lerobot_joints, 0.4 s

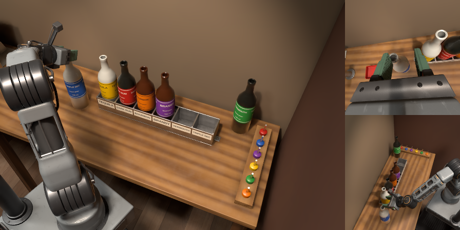R joints -63 13 108 -75 38 -80, 400 412 1126, 80 25 -54, 30 -96 0, 50. Torso joints 510. Camera -84 -461 1844, 52 40 -76, 62 -78 1
{"j1.pos": -62.5, "j2.pos": 12.7, "j3.pos": 108.4, "j4.pos": -74.9, "j5.pos": 37.9, "j6.pos": -79.9, "grip.pos": 53, "t1.pos": 510.3}

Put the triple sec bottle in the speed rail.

{"j1.pos": -65.1, "j2.pos": 15.0, "j3.pos": 107.4, "j4.pos": -76.8, "j5.pos": 36.8, "j6.pos": -78.3, "grip.pos": 53, "t1.pos": 510.3}
